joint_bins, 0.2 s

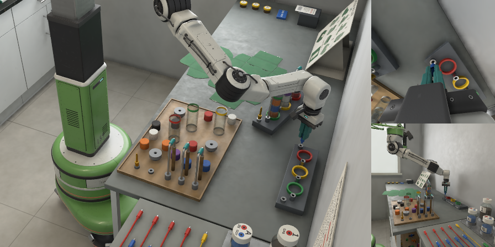R joints 34 66 -99 86 67 -80 -7, 896 48 902, 0 0 -100, 89 -46 0, 9. Torso joints 549. Base. Camera 931 -1434 2121, -26 71 -65, 92 38 6

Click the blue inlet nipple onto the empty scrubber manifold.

128 127 127 127 127 129 128 0 128 128 128 128
